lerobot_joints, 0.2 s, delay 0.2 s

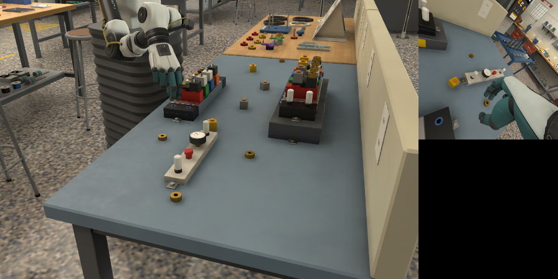R joints 40 20 81 3 -86 23, 600 -421 113, 0 1 -100, 87 -50 0, 36, tips 15 21 124, 24 72 126, 7 72 126, -10 41 66, -22 39 59. Torso joints 355. Base. Camera 1312 -1134 479, -56 69 -46, 78 63 -1
{"j1.pos": 40.4, "j2.pos": 19.9, "j3.pos": 80.7, "j4.pos": 2.6, "j5.pos": -85.9, "j6.pos": 22.6, "grip.pos": 37, "thumb_x.pos": 15.1, "thumb_y.pos": 21.1, "thumb_z.pos": 124.5, "index_x.pos": 23.8, "index_y.pos": 72.3, "index_z.pos": 125.9, "middle_x.pos": 6.6, "middle_y.pos": 71.8, "middle_z.pos": 125.6, "ring_x.pos": -9.8, "ring_y.pos": 40.7, "ring_z.pos": 66.2, "little_x.pos": -21.5, "little_y.pos": 39.3, "little_z.pos": 59.3, "t1.pos": 354.7, "forward.pos": 0.0, "left.pos": 0.0, "turn_left.pos": 0.0}

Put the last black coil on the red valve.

{"j1.pos": 44.1, "j2.pos": 28.0, "j3.pos": 62.6, "j4.pos": 22.2, "j5.pos": -70.0, "j6.pos": -1.2, "grip.pos": 37, "thumb_x.pos": 15.2, "thumb_y.pos": 21.2, "thumb_z.pos": 124.5, "index_x.pos": 23.8, "index_y.pos": 72.2, "index_z.pos": 125.9, "middle_x.pos": 6.6, "middle_y.pos": 71.7, "middle_z.pos": 125.6, "ring_x.pos": -9.8, "ring_y.pos": 40.7, "ring_z.pos": 66.3, "little_x.pos": -21.6, "little_y.pos": 39.3, "little_z.pos": 59.0, "t1.pos": 354.7, "forward.pos": -0.1, "left.pos": 0.1, "turn_left.pos": 0.0}
